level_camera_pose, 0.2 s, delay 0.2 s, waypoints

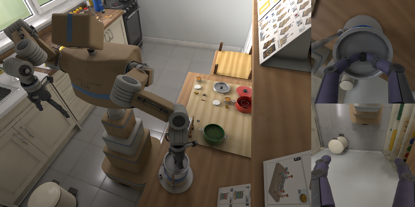R -493 565 492, 0 100 0, 95 0 -32, 126, tips 0 -74 146, 0 74 147. L 42 778 342, 0 100 0, 30 1 -95, 12, tips 0 14 145, 0 -15 146. Base. Camera 957, -5 74 67, 100 7 0
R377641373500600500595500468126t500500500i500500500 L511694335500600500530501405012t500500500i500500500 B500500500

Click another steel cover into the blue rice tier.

L511707336500600500530500405000t500487494i500519491
